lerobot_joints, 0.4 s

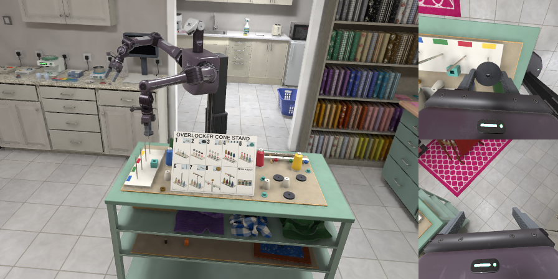R joints 131 61 -121 102 -58 5 -63, 608 -289 1159, 56 15 -82, 26 -96 0, 110. L joints 111 49 -123 96 -71 12 -75, 502 285 977, 0 0 -100, -50 -86 0, 57. Torso joints 780. Base. Camera 928 1930 1808, -40 -79 -46, -90 44 4
{"right_j1.pos": 130.6, "right_j2.pos": 60.7, "right_j3.pos": -121.3, "right_j4.pos": 101.7, "right_j5.pos": -58.4, "right_j6.pos": 4.6, "right_j7.pos": -63.0, "right_grip.pos": 100, "left_j1.pos": 111.1, "left_j2.pos": 48.9, "left_j3.pos": -123.4, "left_j4.pos": 96.5, "left_j5.pos": -71.4, "left_j6.pos": 11.7, "left_j7.pos": -74.9, "left_grip.pos": 52, "t1.pos": 780.0, "forward.pos": 0.0, "left.pos": 0.0, "turn_left.pos": 0.0}

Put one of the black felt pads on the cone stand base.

{"right_j1.pos": 130.7, "right_j2.pos": 60.8, "right_j3.pos": -121.3, "right_j4.pos": 101.8, "right_j5.pos": -58.4, "right_j6.pos": 4.6, "right_j7.pos": -62.9, "right_grip.pos": 100, "left_j1.pos": 107.3, "left_j2.pos": 59.4, "left_j3.pos": -123.8, "left_j4.pos": 104.3, "left_j5.pos": -58.6, "left_j6.pos": 1.4, "left_j7.pos": -76.8, "left_grip.pos": 51, "t1.pos": 780.0, "forward.pos": -0.1, "left.pos": 0.1, "turn_left.pos": 0.0}
